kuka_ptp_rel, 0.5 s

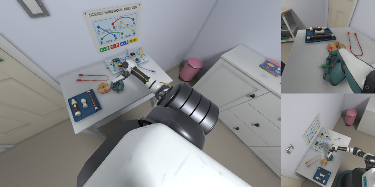R joints 13 35 91 80 -83 -25, 423 -276 -2, -32 42 -85, 80 61 0, 3, tips 18 31 107, 23 53 109, 7 45 63, -10 42 56, -22 42 51. Torso joints 278. Base. Head -52 57. Camera 76 -59 640, 26 -43 -87, -78 -62 7

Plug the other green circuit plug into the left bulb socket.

PTP_REL {A1 -0.62, A2 2.67, A3 2.86, A4 2.52, A5 1.32, A6 -0.32}
GRIP(0.0)
SET_thumb({thumb_x 0.8, thumb_y 8.3, thumb_z -3.3})
SET_index({index_x 1.4, index_y -7.8, index_z -5.1})
